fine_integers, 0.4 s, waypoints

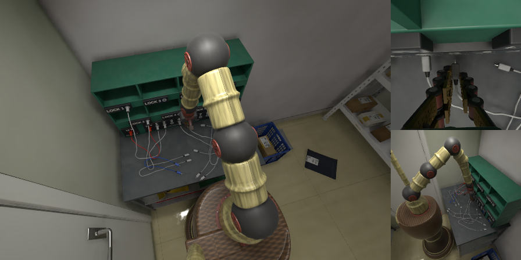R 618 70 888, 22 0 -97, 0 -100 0, 12. Base. Camera 45 176 1824, 48 -13 -87, -26 -97 0
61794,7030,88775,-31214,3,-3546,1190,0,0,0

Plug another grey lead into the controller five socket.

62913,7056,88926,-31206,17,-3473,4,1,0,0
